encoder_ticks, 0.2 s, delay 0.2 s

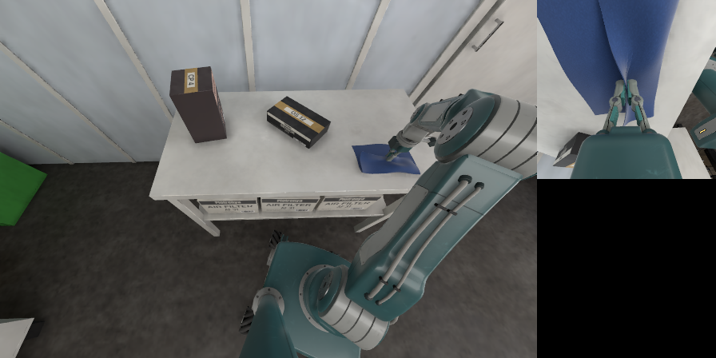R joints 13 38 90 0 52 58, 564 -126 37, -1 0 -100, -94 -33 1, 2. Base. Camera 4 177 625, 45 17 -88, 35 -94 0
2197,2484,3072,2048,2641,2704,2,0,0,2048

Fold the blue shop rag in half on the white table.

2199,2483,3073,2048,2642,2703,0,0,0,2048
